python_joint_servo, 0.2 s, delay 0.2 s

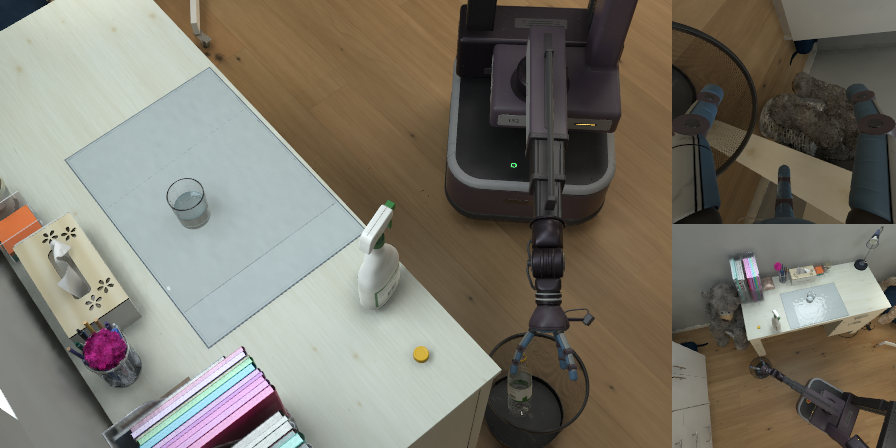R joints -1 94 85 9 -30 22, 881 30 431, 87 9 -49, 47 -50 73, 142, tips 0 -81 147, 71 41 147, -71 41 147. Torso joints 70. Camera 1561 -230 2296, -48 -13 -87, -12 99 -8
arm.servo_j([-0.011, 0.094, 0.085, 0.165, -0.524, 0.385])
arm.gripper.move(0.142)
arm.move_thumb(0.000, -0.081, 0.147)
arm.move_index(0.071, 0.041, 0.147)
arm.move_middle(-0.071, 0.041, 0.147)
torso.move(0.070)

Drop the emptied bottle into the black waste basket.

arm.servo_j([-0.004, 0.075, 0.066, 0.214, -0.440, 0.336])
arm.move_middle(-0.070, 0.041, 0.147)
torso.move(0.069)
